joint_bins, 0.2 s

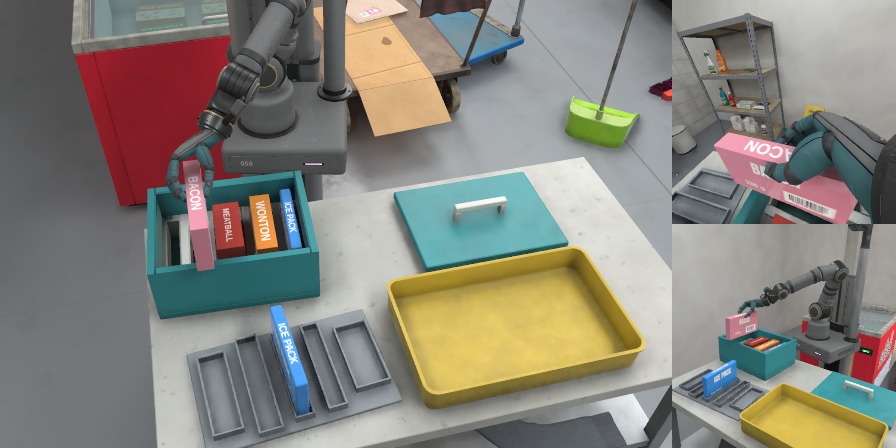R joints 87 -28 74 125 7 7 87, 531 -76 248, 75 18 -63, 23 -97 0, 25, tips 13 20 104, 18 58 105, 3 59 105. Torso joints 516. Base. Camera 1433 187 1072, -71 -1 -71, -1 100 0

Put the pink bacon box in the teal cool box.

93 128 88 147 127 124 119 33 128 128 128 128 128 128 128 128 128 128 128 128 128
